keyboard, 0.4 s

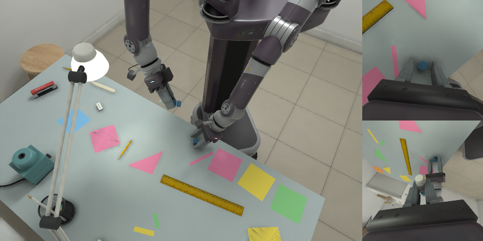R -34 655 487, 41 81 -41, 16 38 91, 18. L 61 871 457, -52 85 -10, -19 0 98, 45. Camera 895, 0 84 54, 100 0 0

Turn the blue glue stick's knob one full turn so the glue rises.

R> x18 L> d4 r43 w1
